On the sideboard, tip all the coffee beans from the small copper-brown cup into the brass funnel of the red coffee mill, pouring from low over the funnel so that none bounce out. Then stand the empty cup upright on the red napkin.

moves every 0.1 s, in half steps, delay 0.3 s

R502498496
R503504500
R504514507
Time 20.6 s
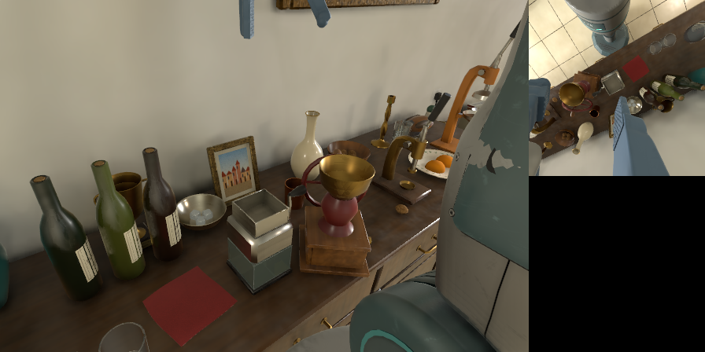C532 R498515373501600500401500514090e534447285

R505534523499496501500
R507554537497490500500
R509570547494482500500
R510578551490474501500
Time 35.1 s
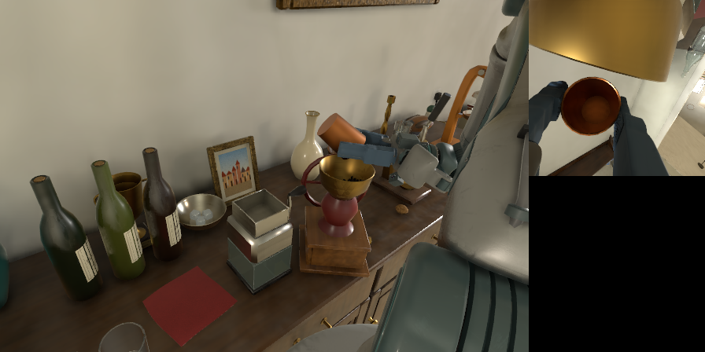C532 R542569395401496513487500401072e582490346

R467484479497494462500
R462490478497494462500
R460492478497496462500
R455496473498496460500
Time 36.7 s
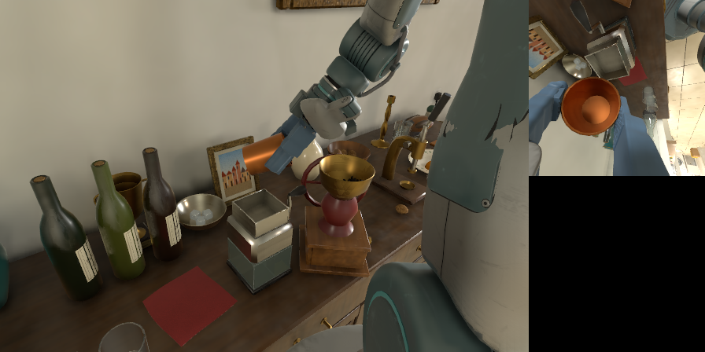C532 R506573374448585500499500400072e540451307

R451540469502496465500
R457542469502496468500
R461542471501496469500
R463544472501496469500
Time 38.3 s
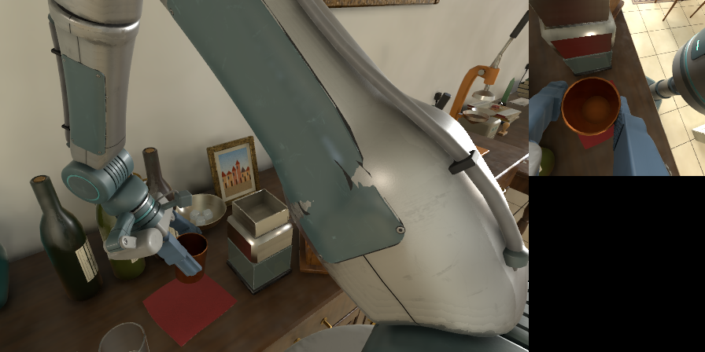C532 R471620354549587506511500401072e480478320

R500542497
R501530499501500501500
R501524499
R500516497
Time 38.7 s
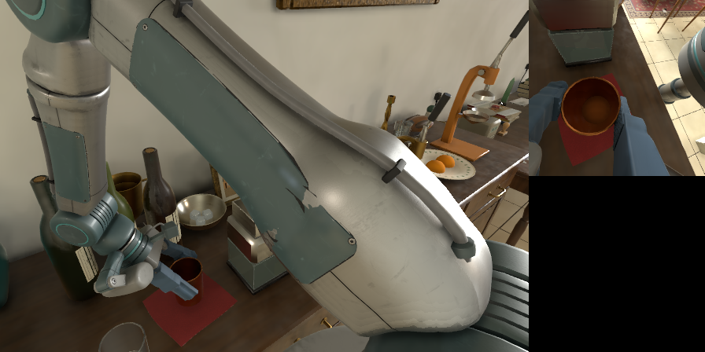C532 R469634352557582507513500401072e467494324

R501510499
R501504499
hold
hold
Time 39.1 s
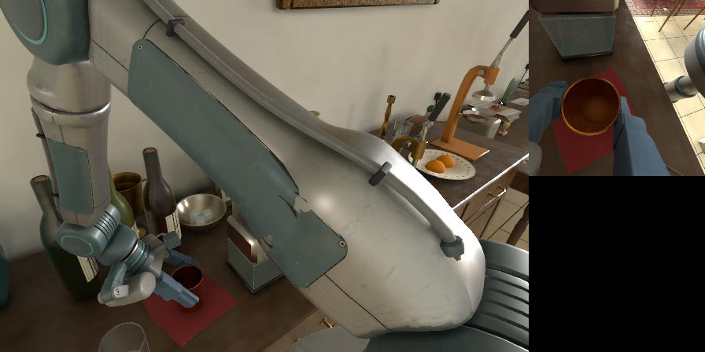C532 R469639352557582507512500401072e464499325

R501498499
hold
hold
hold
R501500499500500500518
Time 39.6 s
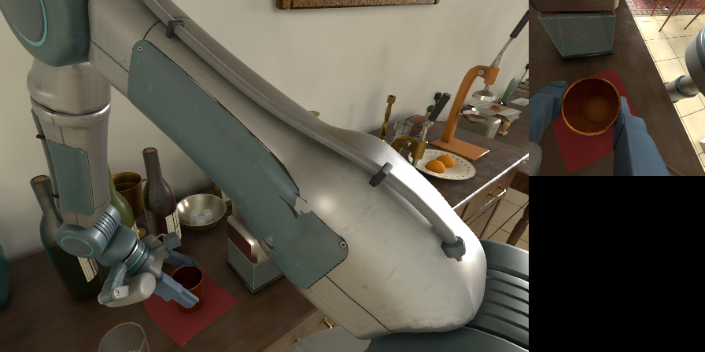C532 R469639352557582507512500401072e464499325

hold
hold
hold
hold
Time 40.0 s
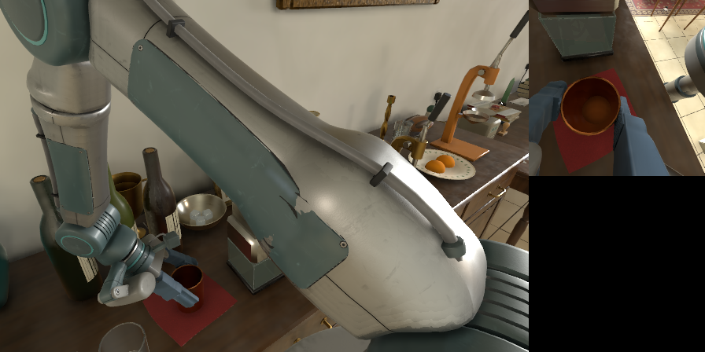C532 R469639352557582507512500401079e464499325

R502490493
R500482486
R496466482
R492450480
R486428485
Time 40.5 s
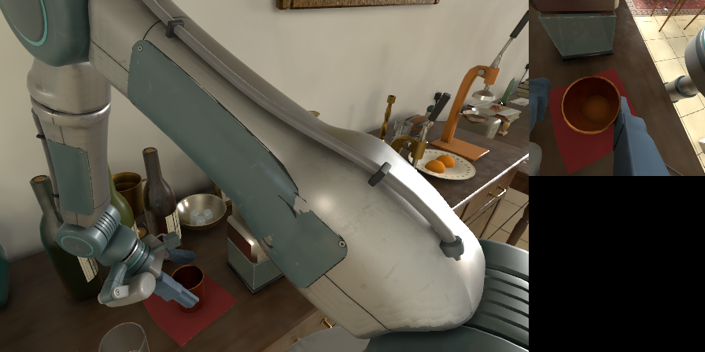C532 R469639352557582507512500401090e464499325

R480408491
R482400495
R487402495
R493422496
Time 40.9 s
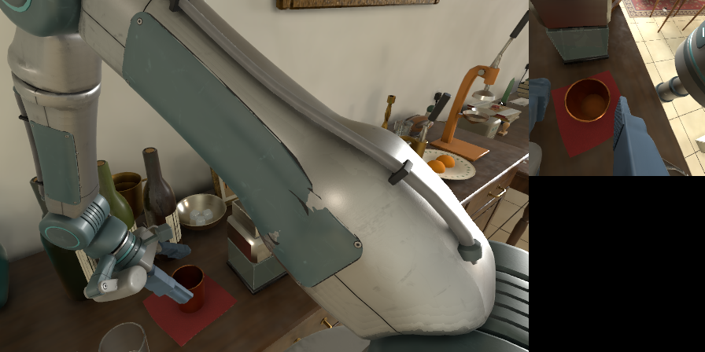C532 R466629349557582508513500401090e467491320

R496446496
R499472499
R501488499
hold
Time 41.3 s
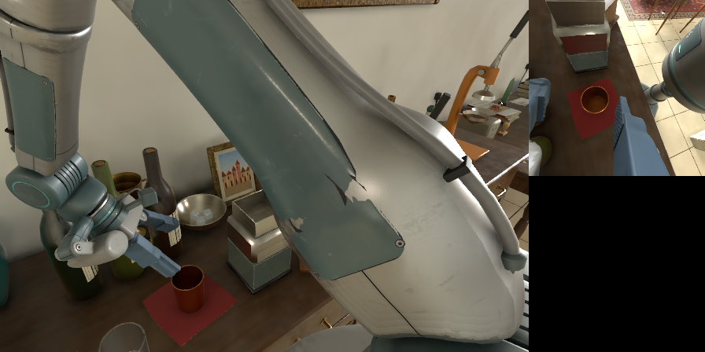C532 R463610349556582507513500401090e474479314

hold
hold
hold
R503498497
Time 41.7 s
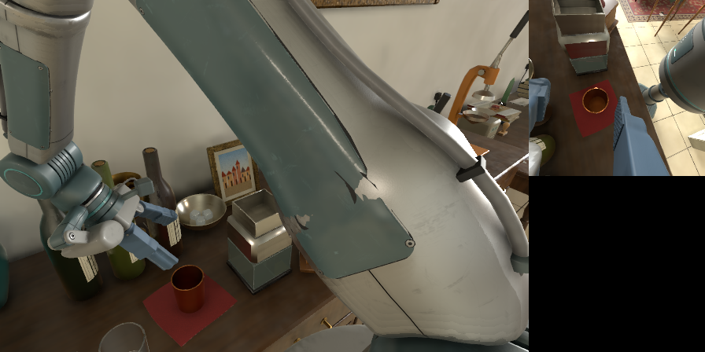C532 R463607349557582507512500401090e475478313

R506498497
hold
hold
hold
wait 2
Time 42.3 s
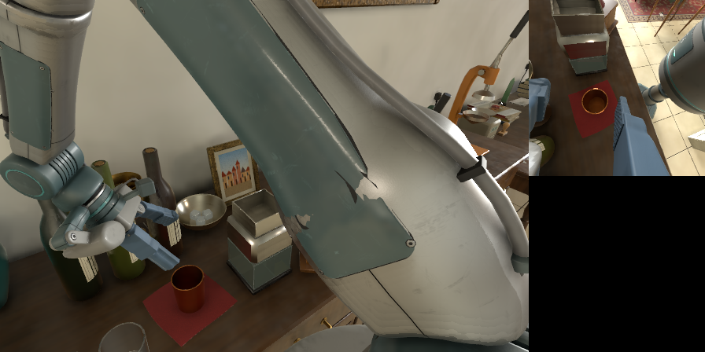C532 R463607349557582507512500401090e476478313

hold
hold
hold
hold
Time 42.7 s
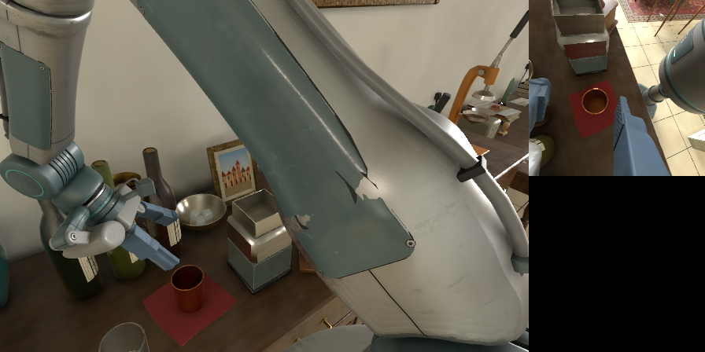C532 R463607349557582507512500401090e476478313

hold
hold
hold
hold
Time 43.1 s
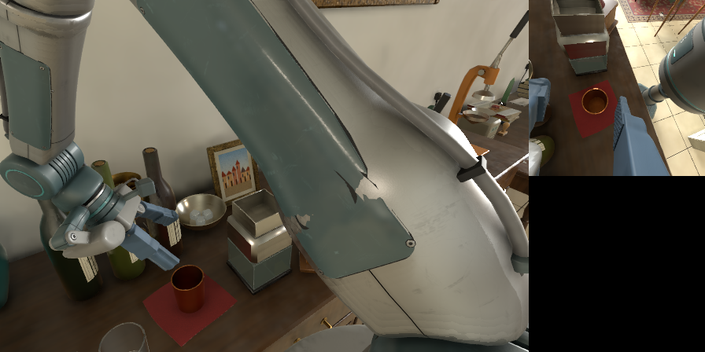C532 R463607349557582507512500401090e476478313

done
